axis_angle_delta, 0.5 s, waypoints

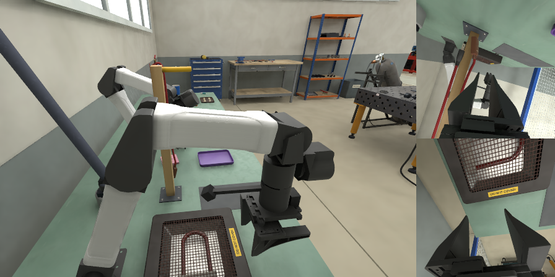R 398 -298 127, 1 -3 -100, 1 100 -3, 75. L 253 125 132, 8 -87 -49, 98 17 -13, 26. Camera 273 -578 513, 11 89 -44, 99 -13 -1

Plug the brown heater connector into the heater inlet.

left position: -1.8 -2.2 -0.8; rotation: -0.46 -0.50 -0.74 10.7
